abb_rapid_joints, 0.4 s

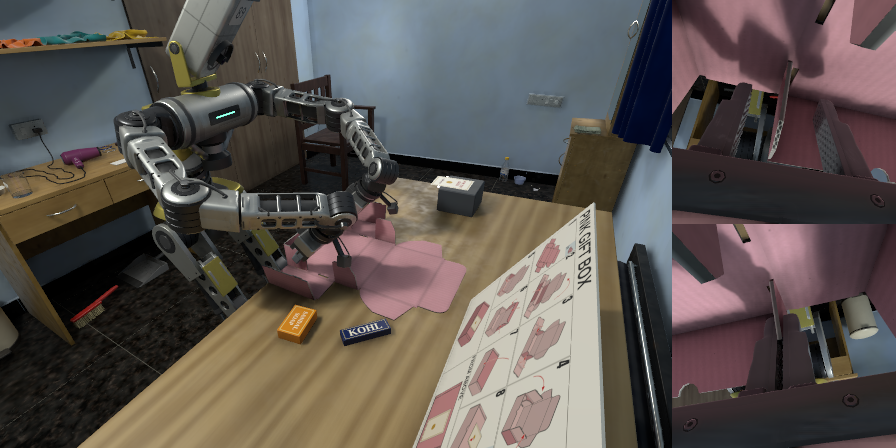R joints 72 28 -85 67 106 -108 49, 411 -160 41, -63 8 -77, -12 -99 -1, 2. L joints 83 5 -106 50 119 -100 41, 429 51 36, -59 3 -81, -5 -100 0, 50. Torso joints 358. Base. Camera 835 -734 528, -42 76 -49, 89 45 -6
T_ROB_R: MoveAbsJ [72.4,27.6,-84.7,67.0,106.1,-108.2,48.8], vmax, fine, tool0;
T_ROB_R: g_MoveTo 2.0;
T_ROB_L: MoveAbsJ [82.8,4.8,-105.9,50.4,119.1,-100.0,41.3], vmax, fine, tool0;
T_ROB_L: g_MoveTo 49.9;
Set_torso [357.8];
Set_base [0.0,0.0,0.0];

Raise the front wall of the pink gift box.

T_ROB_R: MoveAbsJ [72.1,27.8,-85.0,67.4,105.6,-107.8,49.0], vmax, fine, tool0;
T_ROB_R: g_MoveTo 0.0;
T_ROB_L: MoveAbsJ [93.5,17.6,-111.1,87.4,98.1,-71.9,63.7], vmax, fine, tool0;
